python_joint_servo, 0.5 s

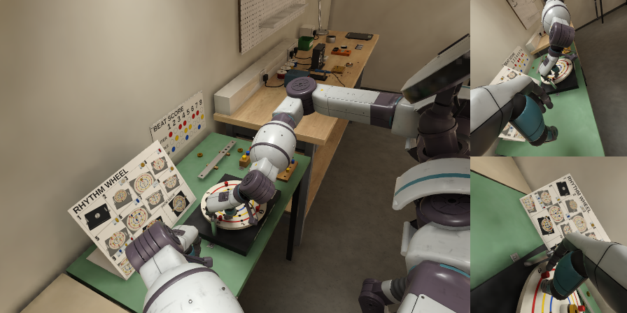R joints 112 18 -105 111 32 -85 76, 680 100 82, 22 -29 -93, 93 36 11, 12, tips 21 34 153, 23 78 155, 9 55 83. L joints 96 83 -68 112 111 -62 -43, 598 388 215, 1 0 -100, -42 91 0, 42, tips 22 -27 153, 34 -89 154, 9 -89 154. Torso joints 445. Base. Camera 246 748 923, 39 -70 -60, -89 -46 -4
right.servo_j([1.949, 0.311, -1.840, 1.939, 0.562, -1.483, 1.328])
right.gripper.move(0.012)
right.move_thumb(0.021, 0.034, 0.153)
right.move_index(0.023, 0.078, 0.155)
right.move_middle(0.009, 0.055, 0.083)
left.servo_j([1.669, 1.446, -1.194, 1.957, 1.946, -1.084, -0.743])
left.gripper.move(0.042)
left.move_thumb(0.022, -0.027, 0.153)
left.move_index(0.034, -0.089, 0.154)
left.move_middle(0.009, -0.089, 0.154)
torso.move(0.445)
base.move(0.000, 0.000, 0.000)

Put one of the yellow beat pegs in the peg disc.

right.servo_j([2.002, 0.344, -1.822, 1.989, 0.613, -1.493, 1.315])
right.move_thumb(0.021, 0.035, 0.153)
right.move_index(0.023, 0.080, 0.155)
right.move_middle(0.009, 0.054, 0.087)
left.servo_j([1.668, 1.446, -1.195, 1.958, 1.945, -1.083, -0.742])
left.move_thumb(0.022, -0.026, 0.153)
left.move_middle(0.009, -0.090, 0.154)
